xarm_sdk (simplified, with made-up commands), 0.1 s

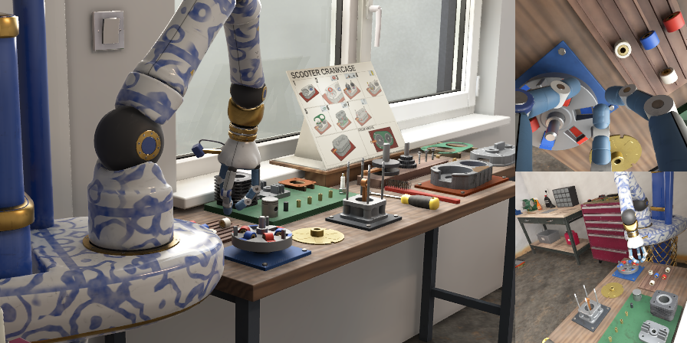R 384 306 91, -7 15 -99, 69 72 6, 23, tips 0 -32 147, 11 7 146, -11 7 146. Base. Camera -354 -1316 567, 43 88 -22, 90 -44 1
arm.set_servo_cartesian([384.2, 306.3, 91.1, 176.6, -8.5, 136.4])
arm.set_gripper_position(135)
arm.move_thumb(0.0, -31.9, 146.5)
arm.move_index(10.9, 6.9, 146.3)
arm.move_middle(-11.3, 6.7, 146.0)
base.move(0.0, 0.0, 0.0)

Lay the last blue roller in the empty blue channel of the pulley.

arm.set_servo_cartesian([377.6, 337.9, 88.1, 175.5, -14.3, 130.7])
arm.set_gripper_position(136)
arm.move_thumb(0.0, -31.6, 146.3)
arm.move_index(11.1, 6.9, 146.2)
arm.move_middle(-11.5, 6.7, 146.0)
base.move(-0.1, 0.0, 0.0)
